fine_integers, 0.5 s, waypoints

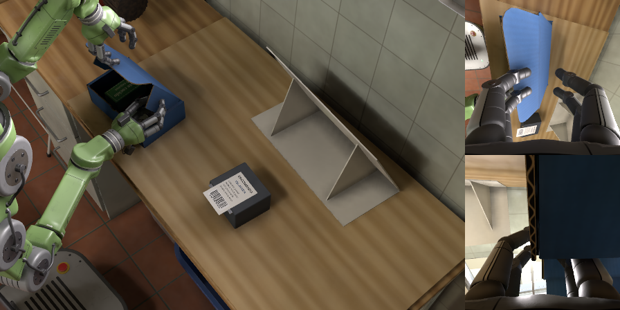R 539 -70 119, 100 5 -3, -6 100 -4, 0, tips 18 -5 146, 18 6 146, -18 6 146, -18 -5 145. L 521 48 260, 33 0 -95, 95 1 33, 38, tips 19 28 147, 18 -26 146, -18 -27 146, -18 28 147. Base. Camera -13 -926 1298, 40 42 -82, 72 -70 0
53944,-7033,11853,-725,15971,149,0,1837,-542,14600,1842,641,14569,-1842,637,14581,-1842,-548,14540,52146,4767,25961,20275,20536,3396,3776,1868,2767,14651,1842,-2609,14620,-1842,-2654,14620,-1842,2772,14665,0,0,0

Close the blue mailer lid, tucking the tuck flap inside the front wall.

54083,-7064,11933,-693,15980,186,0,1838,2648,12373,1842,-3477,11356,-1842,-3602,11147,-1842,3363,11446,52514,4775,20133,21692,21906,857,4149,1869,2801,14686,1842,-3004,14695,-1842,-2939,14705,-1842,2811,14660,1,-2,3
